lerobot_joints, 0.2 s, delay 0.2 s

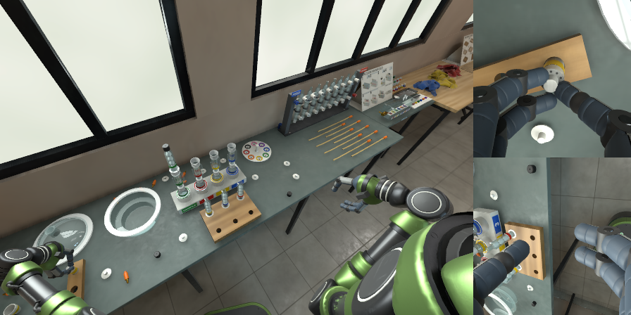R joints 59 4 134 67 -104 136, 390 -433 1108, 37 17 -91, -83 -38 -41, 41, tips 0 -29 145, 12 28 147, -12 28 147. L joints 53 16 78 31 -76 115, 426 599 835, -8 4 -100, 98 -16 -8, 0, tips 0 11 145, 12 -12 147, -12 -2 144. Torso joints 687. Base. Camera 109 -16 1692, 66 -12 -74, -18 -98 0
{"right_j1.pos": 58.8, "right_j2.pos": 3.8, "right_j3.pos": 133.5, "right_j4.pos": 67.4, "right_j5.pos": -104.3, "right_j6.pos": 135.9, "right_grip.pos": 32, "right_thumb_x.pos": 0.0, "right_thumb_y.pos": -29.3, "right_thumb_z.pos": 145.2, "right_index_x.pos": 11.5, "right_index_y.pos": 28.4, "right_index_z.pos": 147.0, "right_middle_x.pos": -11.5, "right_middle_y.pos": 28.2, "right_middle_z.pos": 146.8, "left_j1.pos": 52.5, "left_j2.pos": 15.8, "left_j3.pos": 77.9, "left_j4.pos": 31.0, "left_j5.pos": -76.5, "left_j6.pos": 114.7, "left_grip.pos": 0, "left_thumb_x.pos": 0.0, "left_thumb_y.pos": 10.6, "left_thumb_z.pos": 145.1, "left_index_x.pos": 11.5, "left_index_y.pos": -11.6, "left_index_z.pos": 147.2, "left_middle_x.pos": -11.5, "left_middle_y.pos": -2.2, "left_middle_z.pos": 143.9, "t1.pos": 686.9, "forward.pos": 0.0, "left.pos": 0.0, "turn_left.pos": 0.0}

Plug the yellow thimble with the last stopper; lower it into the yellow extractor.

{"right_j1.pos": 58.4, "right_j2.pos": 3.8, "right_j3.pos": 133.7, "right_j4.pos": 67.1, "right_j5.pos": -104.2, "right_j6.pos": 136.2, "right_grip.pos": 32, "right_thumb_x.pos": 0.0, "right_thumb_y.pos": -30.0, "right_thumb_z.pos": 145.1, "right_index_x.pos": 11.5, "right_index_y.pos": 28.5, "right_index_z.pos": 146.9, "right_middle_x.pos": -11.5, "right_middle_y.pos": 28.3, "right_middle_z.pos": 146.7, "left_j1.pos": 52.5, "left_j2.pos": 16.2, "left_j3.pos": 74.4, "left_j4.pos": 31.5, "left_j5.pos": -74.2, "left_j6.pos": 113.3, "left_grip.pos": 0, "left_thumb_x.pos": 0.0, "left_thumb_y.pos": 1.5, "left_thumb_z.pos": 142.0, "left_index_x.pos": 11.5, "left_index_y.pos": -0.7, "left_index_z.pos": 144.1, "left_middle_x.pos": -11.5, "left_middle_y.pos": -2.6, "left_middle_z.pos": 144.1, "t1.pos": 686.0, "forward.pos": 0.0, "left.pos": 0.1, "turn_left.pos": 0.0}
